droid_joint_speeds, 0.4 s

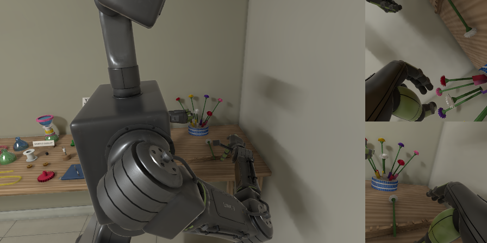R joints 45 -8 -73 69 57 -19 10, 404 316 116, -11 65 -75, 56 67 49, 96, tips 15 -12 123, 21 106 124, 4 106 125, -13 107 122, -28 104 102. L joints -26 10 65 113 -87 47 30, 286 600 191, 67 74 -6, -74 67 7, 21, tips 15 -29 125, 24 -65 126, 7 -65 126, -10 -41 66, -22 -39 59. Torso joints 456. Base. Camera 63 -461 637, 16 90 -41, 98 -19 -4

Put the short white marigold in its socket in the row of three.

done
